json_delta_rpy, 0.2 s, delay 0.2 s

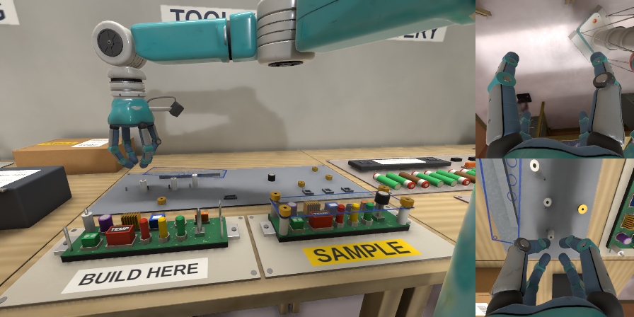R 573 -208 931, 0 1 -100, -11 99 1, 23, tips 0 -18 123, 18 0 123, 0 18 123, -19 0 123. L 312 398 1148, 0 0 -100, 0 -100 0, 126, tips 0 73 123, 73 0 123, 0 -73 123, -73 0 123. Base. Head -46 17. Camera 142 -67 1059, 67 -69 -29, -72 -70 0

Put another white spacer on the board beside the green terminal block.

{}
